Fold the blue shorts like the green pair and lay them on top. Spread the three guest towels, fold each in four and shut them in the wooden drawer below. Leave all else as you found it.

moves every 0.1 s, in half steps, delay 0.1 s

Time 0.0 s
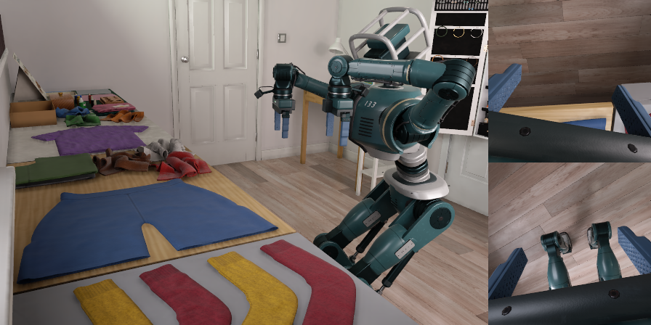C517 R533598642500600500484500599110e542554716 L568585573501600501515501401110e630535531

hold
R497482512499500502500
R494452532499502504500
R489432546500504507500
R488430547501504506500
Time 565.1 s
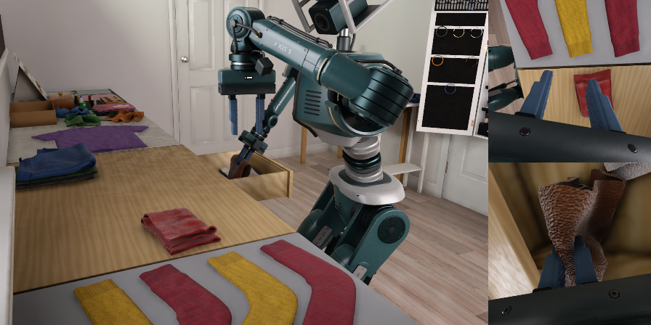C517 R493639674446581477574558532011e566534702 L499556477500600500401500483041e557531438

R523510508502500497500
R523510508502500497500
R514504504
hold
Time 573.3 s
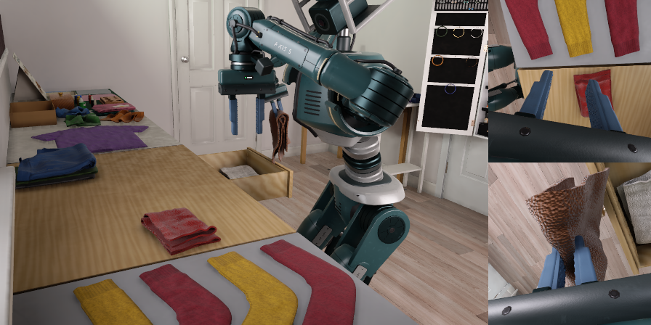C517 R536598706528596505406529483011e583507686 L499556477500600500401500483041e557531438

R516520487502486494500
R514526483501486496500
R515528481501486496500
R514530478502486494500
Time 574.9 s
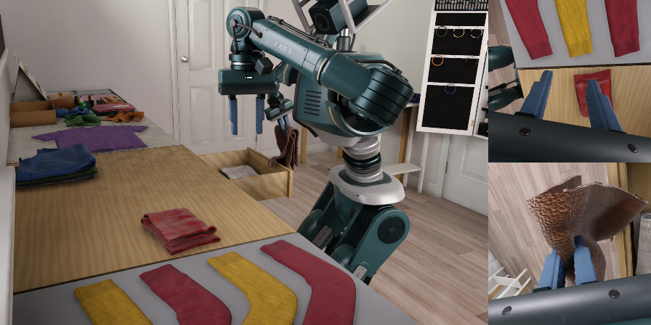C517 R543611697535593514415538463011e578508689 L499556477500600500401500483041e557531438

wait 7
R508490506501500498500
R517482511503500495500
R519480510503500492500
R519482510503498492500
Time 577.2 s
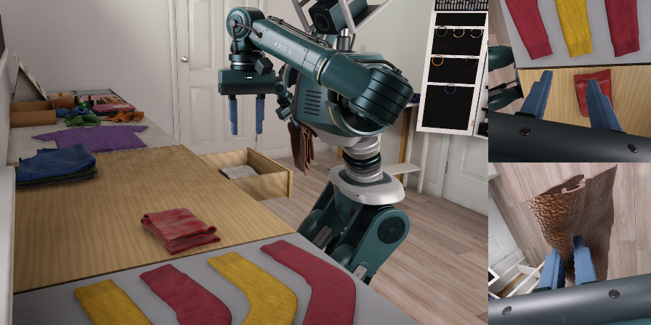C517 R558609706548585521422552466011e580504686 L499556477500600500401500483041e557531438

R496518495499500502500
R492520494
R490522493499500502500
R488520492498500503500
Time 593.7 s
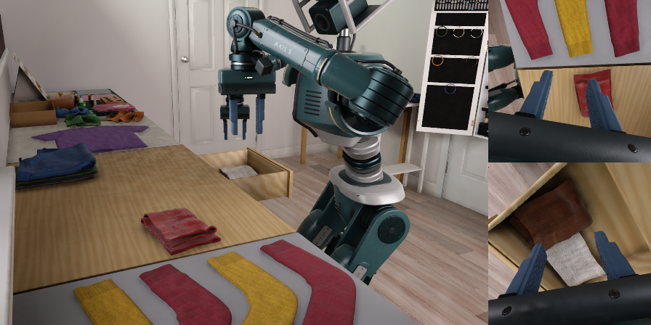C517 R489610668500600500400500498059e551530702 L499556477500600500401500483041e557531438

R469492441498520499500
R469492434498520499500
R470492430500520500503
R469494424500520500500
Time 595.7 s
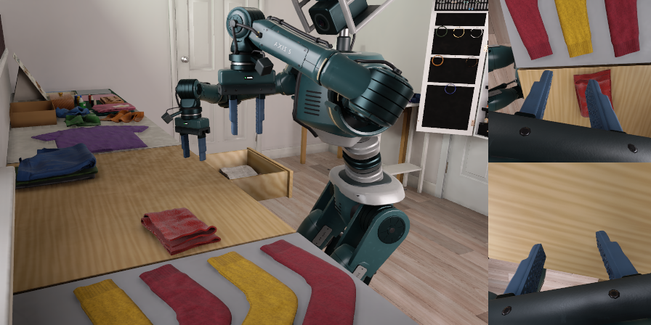C517 R459605583505600496423507564062e483565655 L499556477500600500401500483041e557531438

R482506426498510499500
R481506427497510501500
R482506429497510501500
R484508430498510499500
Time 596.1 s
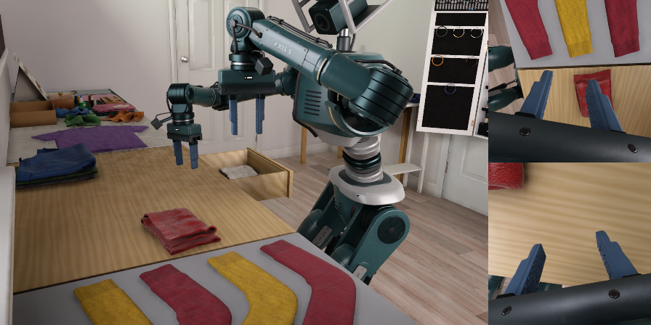C517 R455606567506600495429508570062e479565640 L499556477500600500401500483041e557531438

R485508432498510499500
R484508437500510500500
R485510440500510500500
R489512445497510501500
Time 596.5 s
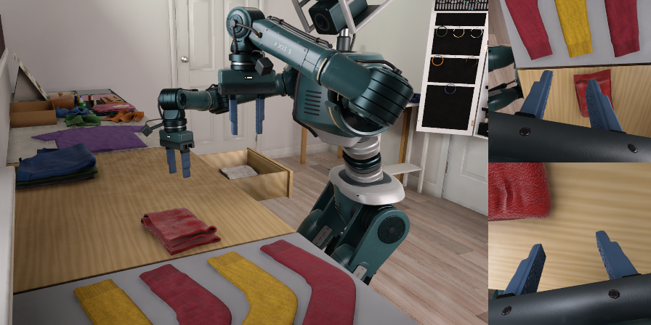C517 R452608552507600494434509575062e478565624 L499556477500600500401500483041e557531438

R490512450497510501500
R490510457498510499500
R490510460498510499500
R491512466
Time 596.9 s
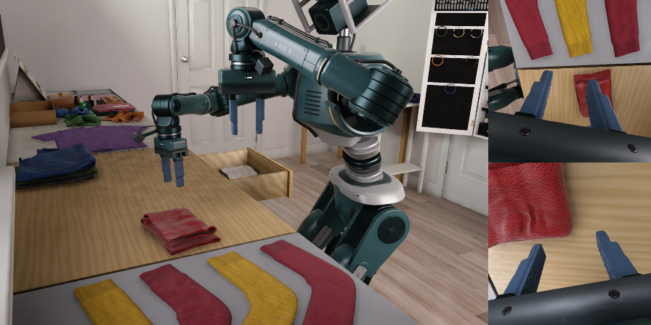C517 R450610541507599492440510580062e479565613 L499556477500600500401500483041e557531438

R493516471497502501500
R493520474497502501500
R495522478
R496522481498502499500
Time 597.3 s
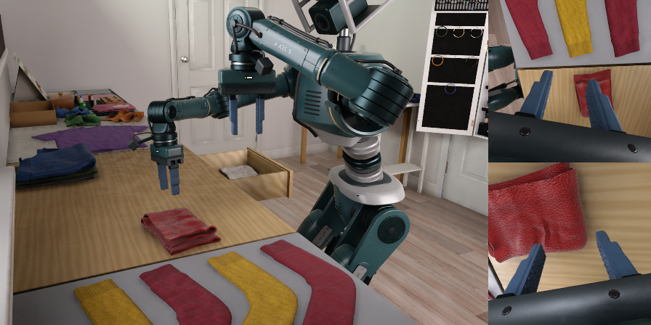C517 R448613534507599491443512581062e480565606 L499556477500600500401500483041e557531438

R495522485
R498514492
hold
hold
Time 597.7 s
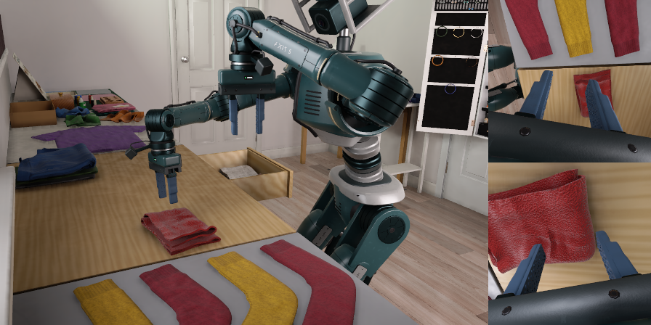C517 R447618531507599490444513582062e482566601 L499556477500600500401500483041e557531438

R500510500
R500520500
R502522501
R502522501
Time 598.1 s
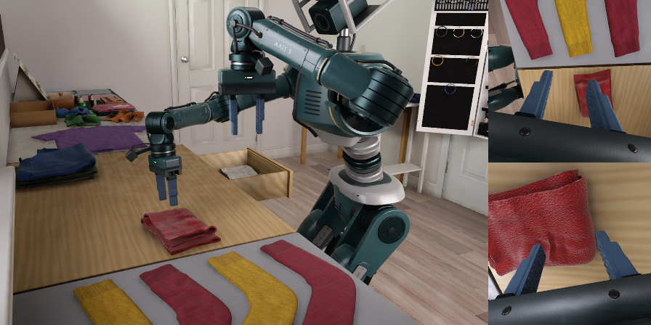C517 R447620531507599490444513582062e482567601 L499556477500600500401500483041e557531438

R500522500e501502498
R501522498
R502520501
R502522501500500500503
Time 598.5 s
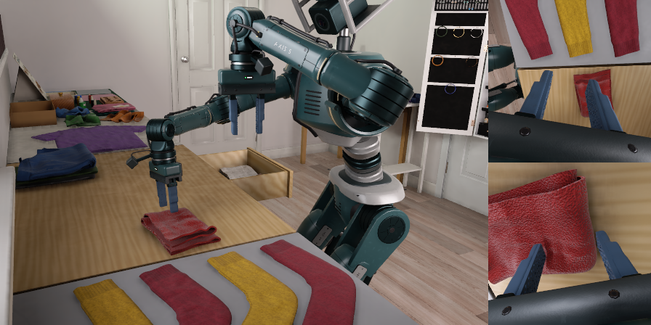C517 R448625531507599490444513582062e483568601 L499556477500600500401500483041e557531438

R500522500
R500522500
R500514500
R500504500
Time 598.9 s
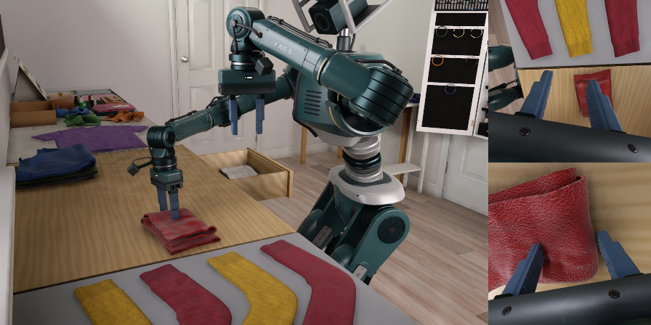C517 R448629531507599490444513582065e484570601 L499556477500600500401500483041e557531438

hold
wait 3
R500502500
R500504500
R500508500
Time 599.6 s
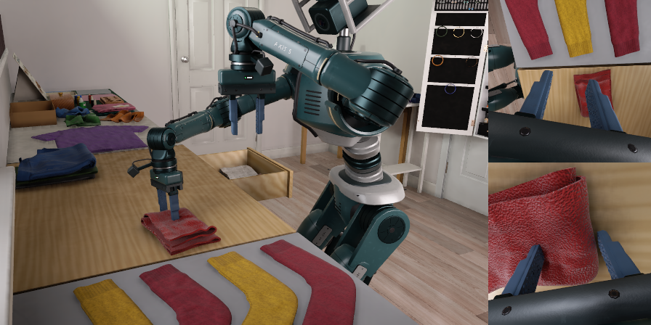C517 R448630531507599490444513582065e484571600 L499556477500600500401500483041e557531438

R499510502502498501500
R499510502
R500508500500500500500
R502510501
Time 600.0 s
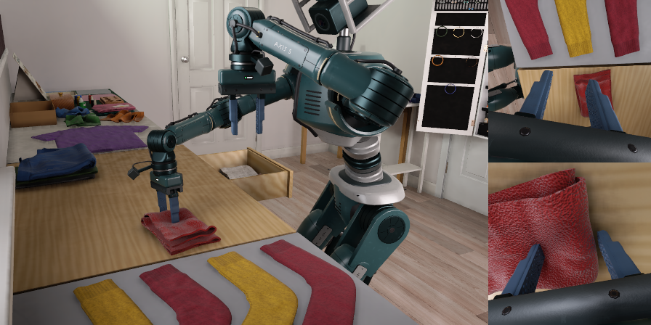C517 R448632531507599490443512582065e484571600 L499556477500600500401500483041e557531438

R501510503
R500498500
hold
hold
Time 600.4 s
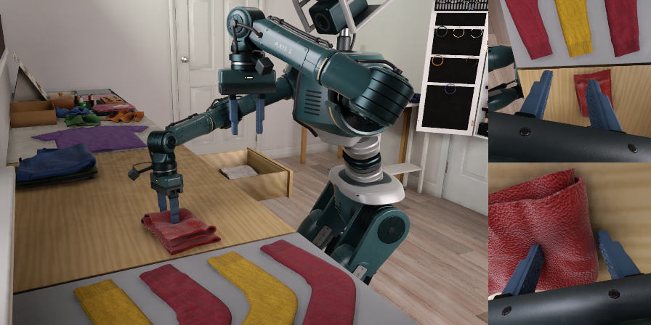C517 R448632531507599490444513582065e484571600 L499556477500600500401500483041e557531438

hold
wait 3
R500504500
R500506500
hold
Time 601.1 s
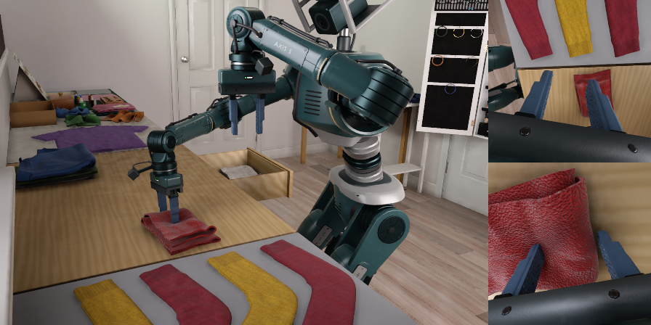C517 R448632531507599490444512582065e484571600 L499556477500600500401500483041e557531438

R500506500
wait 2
R502506501
R502508501500500500495
R501506498
R502506497500500500493
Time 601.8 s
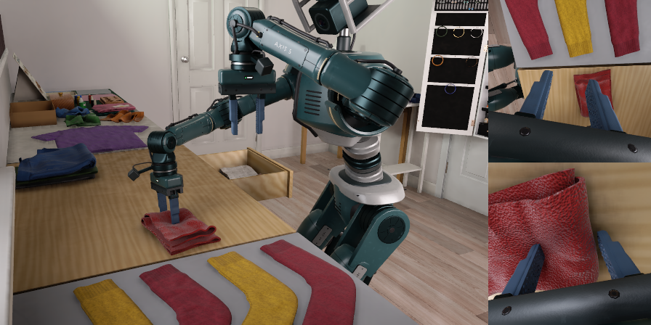C517 R448632531507599489444513582063e484572600 L499556477500600500401500483041e557531438

R502506497500500500500
R501508498500500500495
R504508498498500499500
R503508499498500499496
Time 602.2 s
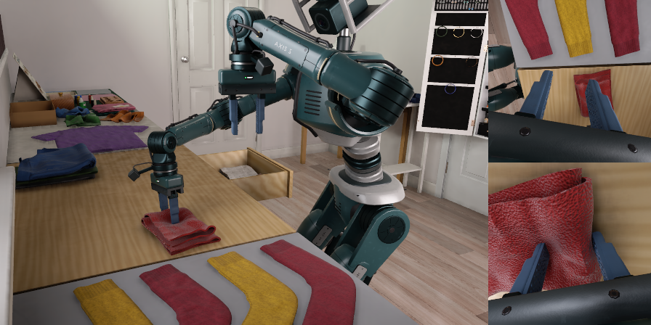C517 R448632530508599488444514581052e485572600 L499556477500600500401500483041e557531438

R502508497
R501506498501500498495
R504506498
R501508498498500499496
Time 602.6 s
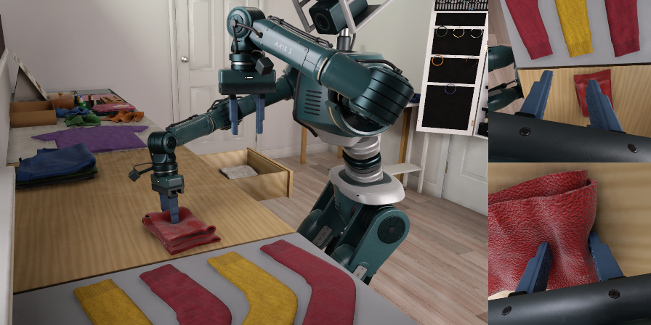C517 R449632529509599486444516581044e485572600 L499556477500600500401500483041e557531438

R502508497
R503508499498502499495
R504506498497502498500
R501508498498500496496
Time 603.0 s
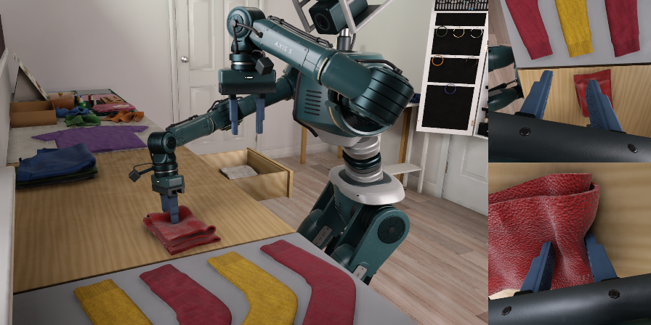C517 R450632528510598484444519581036e485573600 L499556477500600500401500483041e557531438

R502508497
R502506497498500499495
R502506497495500497500
R504508498497500498494
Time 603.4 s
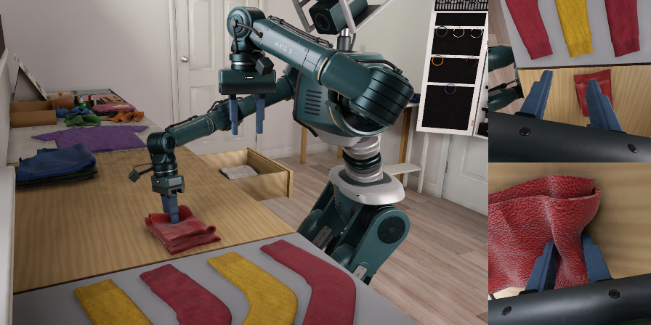C517 R450632527512598482444522580029e485573600 L499556477500600500401500483041e557531438

R504506498498500499500
R502506497500500500493
R503506495
R503506495501500498492
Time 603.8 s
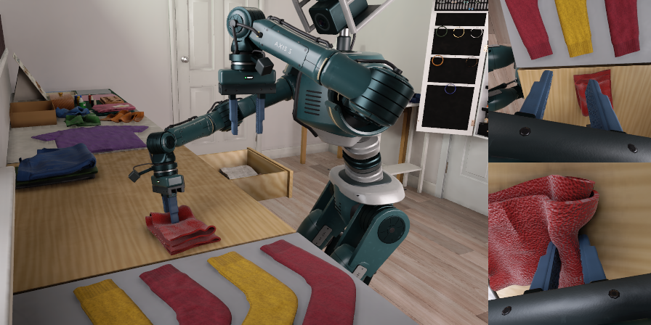C517 R451632527513597480445524580023e485574601 L499556477500600500401500483041e557531438

R503506495
R503506495500500500490
R503506495502500501490
R502508497
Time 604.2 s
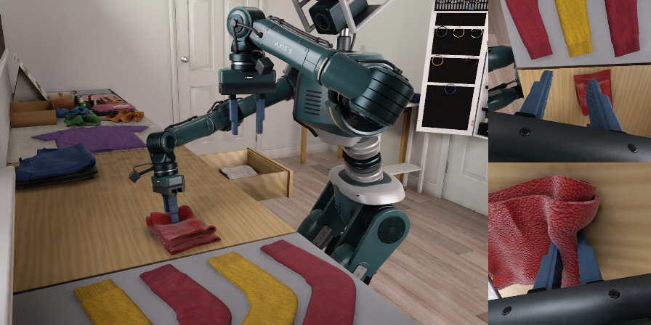C517 R451632526514597480445524580018e485573600 L499556477500600500401500483041e557531438

R503506495500500500500
R503506495500500500491
hold
hold
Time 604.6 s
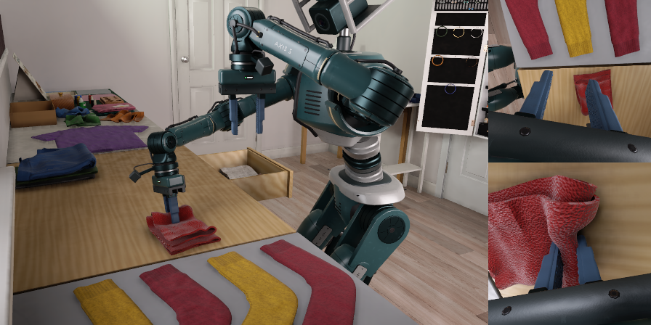C517 R451632525513597481445524580016e485573599 L499556477500600500401500483041e557531438

hold
R503506499
hold
hold
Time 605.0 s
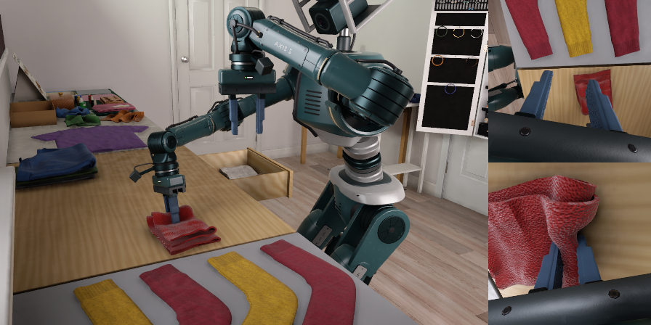C517 R452632525513597481445523580016e485573599 L499556477500600500401500483041e557531438

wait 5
R501508498
hold
hold
hold
R503492492498500499500
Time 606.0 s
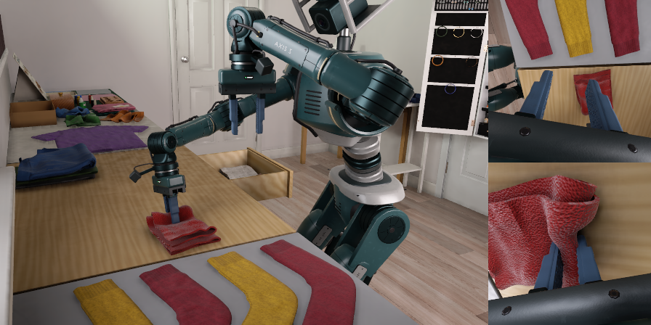C517 R452632525513597481445523580016e485573599 L499556477500600500401500483041e557531438

R506482487
R508478484498500499500
R506474487497500498500
R505470489
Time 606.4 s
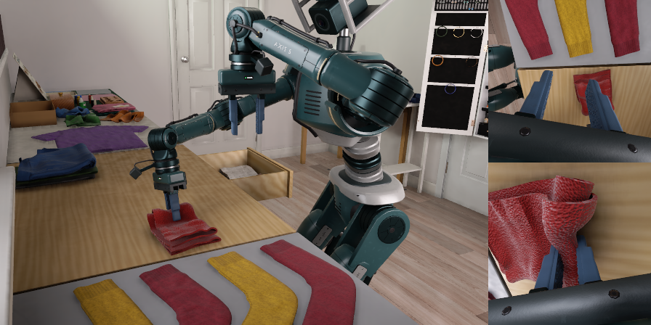C517 R453628523514597480445525580016e485572598 L499556476500600500401500483041e557531438

R506470492
R507468493497500498500
R506466494
R504466498
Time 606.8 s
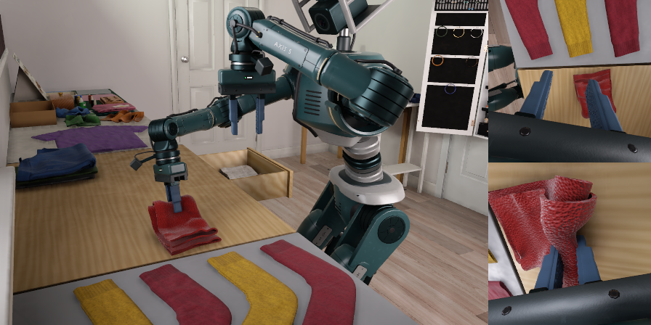C517 R454621521515596478445527579016e484570598 L499556476500600500401500483041e557531438

R504468498498502499500
R506466499497502498500
R504462501497502498500
R503458502498504499500
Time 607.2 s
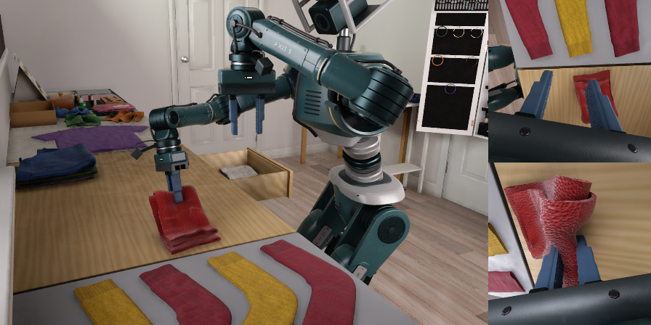C517 R455613521516596477446528579016e483568600 L499556477500600500401500483041e557531438

R504454505498506499500
R504452508
R504452508498504499500e490480515
R504452508498506499500e490478515
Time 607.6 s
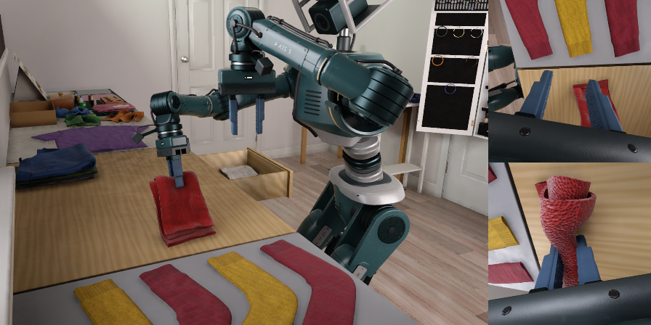C517 R456603522515596475449529581016e481565602 L499556477500600500401500483041e557531438

R505454511498506499500
R505456511498504499500
R506464513499504497500
R506472513499506497500
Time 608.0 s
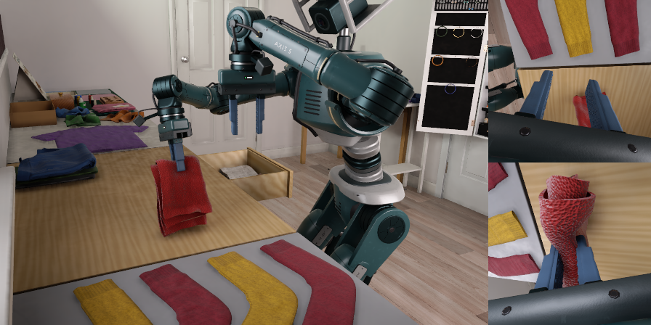C517 R457593525515595474452530582016e480561605 L499556477500600500401500483041e557531438

R507478514498506499500
R507486519498510499500
R506492523498516499500
R505496532500518500500
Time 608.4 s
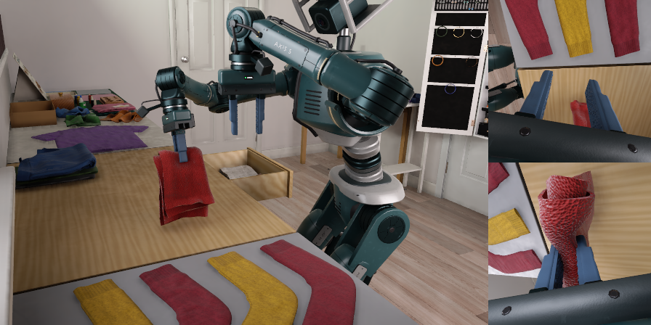C517 R459589528514595472457531585016e478560610 L499556477500600500401500483041e557531438

R506496542501520498500
R506496552501520498500
R506496559500520500500
R506498567503520499500e501508568
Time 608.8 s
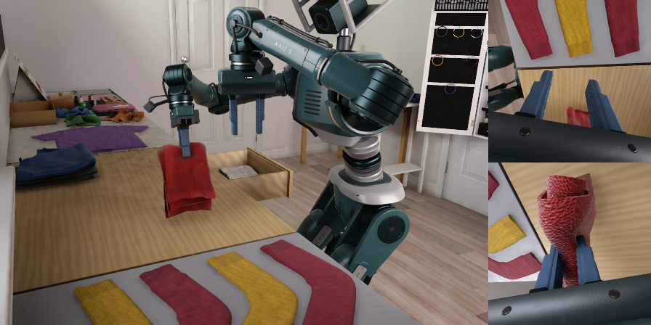C517 R460588538510595471470531590016e478564620 L499556477500600500401500483041e557531438

R507498574503520499500
R507496577501520498500
R508496582501520498500
R508498586503520499500
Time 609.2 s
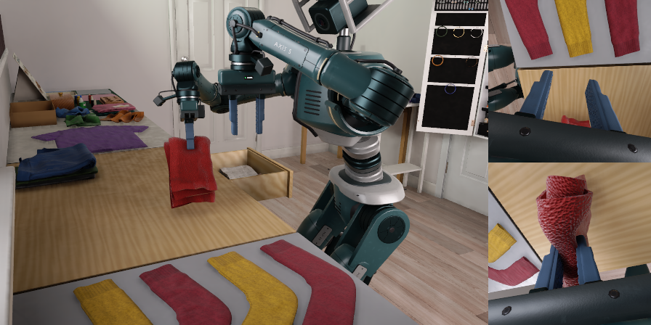C517 R461588555506595470485530594016e479566635 L499556477500600500401500483041e557531438

R508498589502520501500
R509498588501520498500
R509498588501520498500
R509500588503520499500
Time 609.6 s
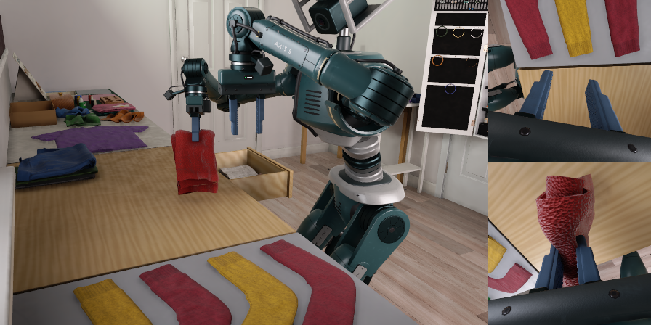C517 R463587575501596471499529596016e484568653 L499556477500600500401500483041e557531438

R510500579503518499500
R507498548500512500500
R502500516
hold
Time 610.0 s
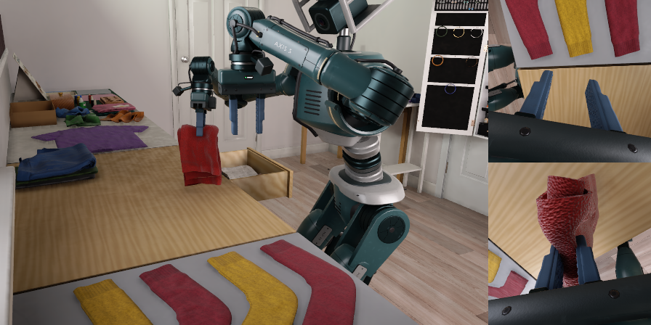C517 R465587588498596471509529595016e491568667 L499556477500600500401500483041e557531438

hold
R500498500
hold
hold
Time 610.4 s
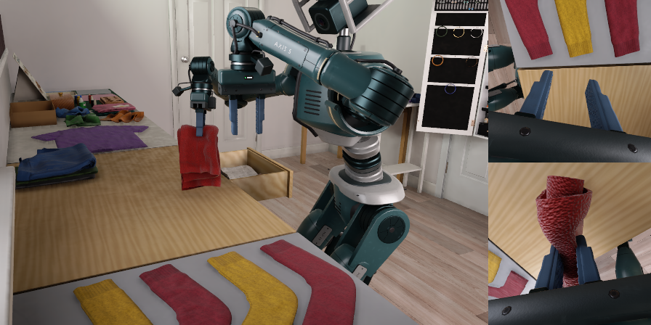C517 R464587588498596471509529595016e491568667 L499556477500600500401500483041e557531438

R505500532502510501500
R509500566502518501500
R514500576500522500500
R516500573501524498500
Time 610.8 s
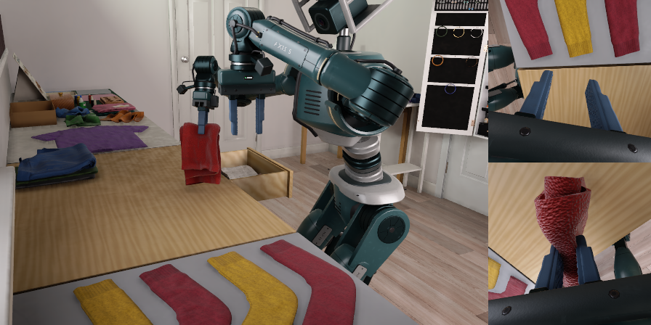C517 R466587597495596472517528594016e495567673 L499556477500600500401500483041e557531438

R518500571501524498500
R520500575500524500500
R523502578500526500500
R523502578500526500500
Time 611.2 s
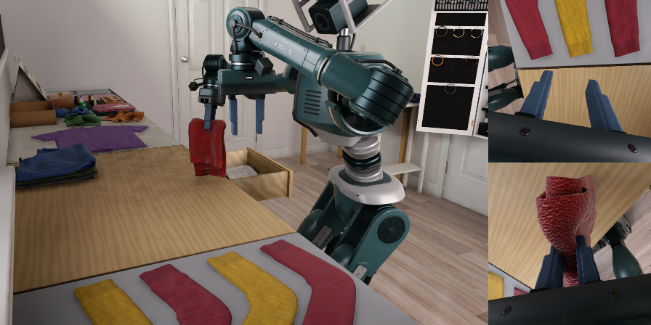C517 R470587614490596474534528590015e509562687 L499556477500600500401500483041e557531438

R525502579501524498500
R527502580501524498500
R528504581500526500500
R528504578500526500500e604408523
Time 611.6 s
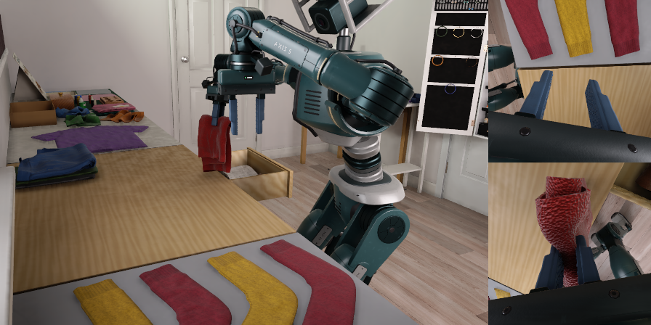C517 R475588631486596476551528582015e529550700 L499556477500600500401500483041e557531438

R529504576500526500500e597416506
R526504573500524500500e589424496
R524506569501524498500
R522506565502526501500
